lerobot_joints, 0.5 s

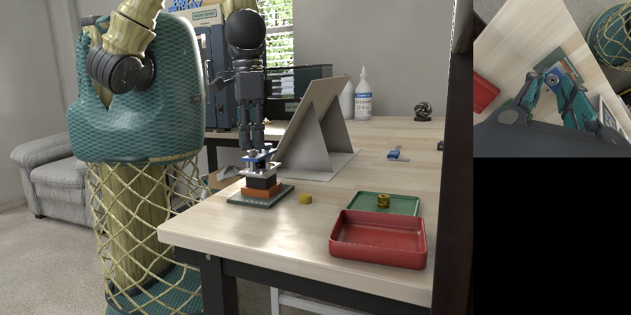R joints 151 -14 -21 129 -139 34 -82, 557 -319 908, 0 -1 -100, -54 84 -1, 31. Torso joints 545. Camera 902 -1020 1054, -47 85 -23, 88 47 -6
{"j1.pos": 151.0, "j2.pos": -13.6, "j3.pos": -21.4, "j4.pos": 129.0, "j5.pos": -139.1, "j6.pos": 33.8, "j7.pos": -81.5, "grip.pos": 27, "t1.pos": 544.8}

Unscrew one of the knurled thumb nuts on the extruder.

{"j1.pos": 150.7, "j2.pos": -14.0, "j3.pos": -21.7, "j4.pos": 128.9, "j5.pos": -138.7, "j6.pos": 34.3, "j7.pos": -31.0, "grip.pos": 27, "t1.pos": 545.0}
